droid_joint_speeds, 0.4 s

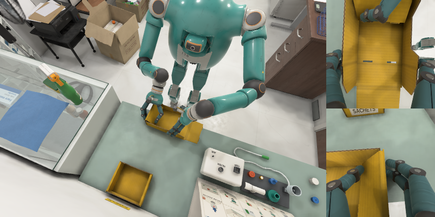R joints 41 17 -24 113 -3 -93 131, 564 -126 889, 73 -5 -68, -9 -100 -2, 41, tips 0 -42 145, 12 18 147, -12 14 147. L joints 75 33 -42 79 -100 87 -133, 538 16 907, -3 -42 -91, -100 8 0, 126, tips 0 82 142, 12 -81 143, -12 -81 142. Torso joints 461. Base. Camera 847 41 1651, -42 -13 -90, -31 95 1

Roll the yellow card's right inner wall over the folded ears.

[-0.06, -0.13, 0.12, 0.00, -0.09, 0.02, 0.24, 1.00, 0.000, 0.065, -0.016, 0.000, -0.052, -0.019, 0.000, -0.048, -0.024, 0.00, 0.00, 0.00, 0.00, 0.00, 0.00, 0.00, 0.00, 0.000, 0.001, -0.003, 0.000, 0.000, 0.000, 0.000, 0.000, 0.000, 0.000, 0.000, 0.000, 0.000]
